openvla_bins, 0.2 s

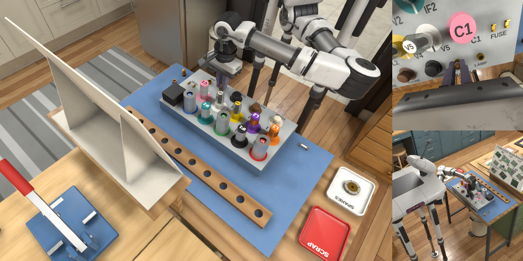R 90 -161 897, 0 59 80, -72 -56 41, 13. Base. Camera 1572, 0 -59 -80

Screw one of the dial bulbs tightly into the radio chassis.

128 128 128 129 179 196 20 128 128 128
